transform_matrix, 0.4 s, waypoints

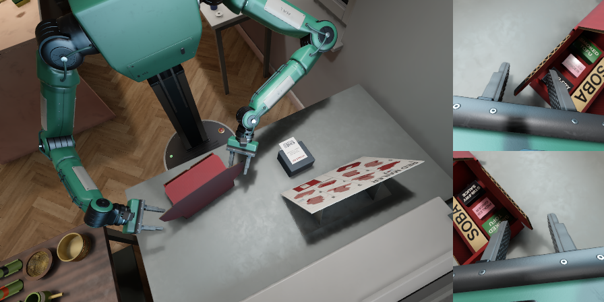R 530 -277 182, 33 64 -70, 88 -47 -1, 52. L 499 68 174, 48 -51 -71, -73 -69 0, 52. Base. Camera 829 -61 1049, -43 13 -89, 47 88 -10
right matrix: 0.337 0.882 0.328 0.530 0.612 -0.470 0.636 -0.277 0.715 -0.014 -0.699 0.182; gripper: 0.052
left matrix: 0.488 -0.727 0.483 0.499 -0.515 -0.687 -0.513 0.068 0.705 0.001 -0.709 0.174; gripper: 0.052
base: 0.000 0.000 0.000

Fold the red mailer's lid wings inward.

right matrix: 0.336 0.882 0.331 0.540 0.613 -0.471 0.634 -0.247 0.715 -0.010 -0.699 0.175
left matrix: 0.491 -0.724 0.485 0.499 -0.511 -0.690 -0.512 0.068 0.705 0.003 -0.709 0.174
base: 0.001 0.000 0.000
